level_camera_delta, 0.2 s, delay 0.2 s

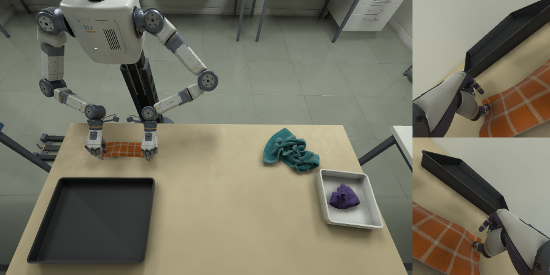R -517 969 509, 0 97 -26, -2 -26 -97, 16, tips 15 24 124, 15 67 125, 6 43 75, -10 40 66, -22 39 59. L -278 969 505, -1 97 -25, 2 26 97, 16, tips 15 -24 124, 15 -67 125, 6 -44 74, -10 -40 66, -21 -39 60. Base. Camera 992, 1 84 54, 100 -2 0

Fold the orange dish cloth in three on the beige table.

R500485500500500500503t499497501i500502500m500500500r500500500l500500500 L500484500500500500501t500501501i500498500m500500500r500500500l500500499 B500500500
